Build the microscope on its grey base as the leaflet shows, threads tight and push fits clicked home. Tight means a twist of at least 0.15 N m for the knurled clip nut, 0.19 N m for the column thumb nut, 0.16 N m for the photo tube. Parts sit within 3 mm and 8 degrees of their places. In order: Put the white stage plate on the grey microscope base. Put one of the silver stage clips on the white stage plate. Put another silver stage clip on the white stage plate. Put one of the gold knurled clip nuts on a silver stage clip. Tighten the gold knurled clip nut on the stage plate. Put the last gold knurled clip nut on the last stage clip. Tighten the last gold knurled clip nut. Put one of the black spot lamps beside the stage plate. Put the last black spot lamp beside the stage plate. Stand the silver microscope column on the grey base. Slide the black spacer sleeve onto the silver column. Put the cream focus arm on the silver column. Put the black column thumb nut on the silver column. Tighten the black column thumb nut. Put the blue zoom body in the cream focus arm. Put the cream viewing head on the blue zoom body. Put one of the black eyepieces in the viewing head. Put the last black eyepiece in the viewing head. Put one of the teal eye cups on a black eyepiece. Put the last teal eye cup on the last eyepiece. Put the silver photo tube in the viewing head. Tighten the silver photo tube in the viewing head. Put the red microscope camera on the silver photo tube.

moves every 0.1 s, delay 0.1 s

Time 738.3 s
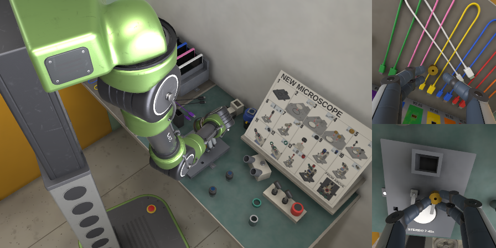C551 R516805467500600499575500434011t500486644i512518646m488510645e489712389 L419804583500600500410500544033t500526646i512476646m488475647e430710498

hold
Rm500491497
hold
hold
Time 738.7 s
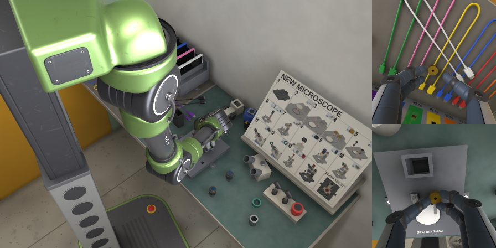C551 R516805467500600500567500426011t500486644i512518646m488510645e487712387 L419804583500600500410500544033t500526646i512476646m488475647e430710498

R500499499t500516493i500483493m500493497 L500505500
R498499498t500506498i500494498m500498499 L500511500
R498498498500500500500t500499500i500501500m500501500 L500516500
Rt500498500i500502500m500502500 L500516499
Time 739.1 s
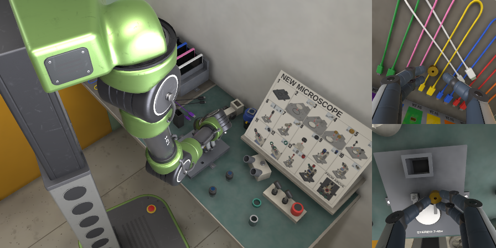C551 R516805467500600500567500426012t500485644i512519647m488510645e487712387 L419807583500600500410500544033t500526646i512476646m488475647e430709499

R499496499t500497500i500502500m500503500 L500513499
R499493499t500496500i500503500m500504500 L500508499
R499488499t500494501i500504500m500509501 L499504499
R499485499m500509501 L499501499
